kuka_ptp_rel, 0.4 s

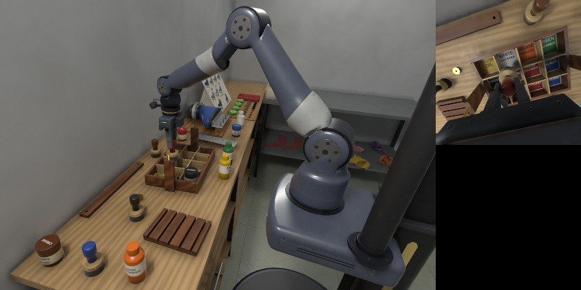R joints 10 50 70 0 60 -17, 589 -94 141, 0 0 -100, 12 -99 0, 28. Torso joints 544. Base. Camera 146 635 564, 29 -84 -45, -93 -35 5

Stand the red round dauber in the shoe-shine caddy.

PTP_REL {A1 7.28, A2 0.64, A3 -0.78, A4 0.03, A5 0.11, A6 -7.30}
GRIP(0.0)
